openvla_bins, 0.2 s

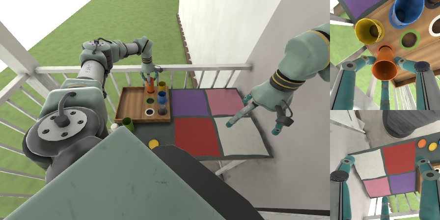R 293 26 432, 0 60 80, -75 -53 40, 142, tips 0 -82 147, 71 41 147, -71 41 147. L -104 -200 851, 0 57 82, 6 82 -57, 48, tips 0 32 146, 28 -16 146, -28 -16 146. Base. Head 41 53. Camera 701, 0 -60 -80

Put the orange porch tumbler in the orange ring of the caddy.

128 128 128 128 128 128 255 128 128 128 128 128 128 128 128 128 128 129 131 128 128 128 59 128 128 128 128 128 128 128 128 128 128 128 128 128 128
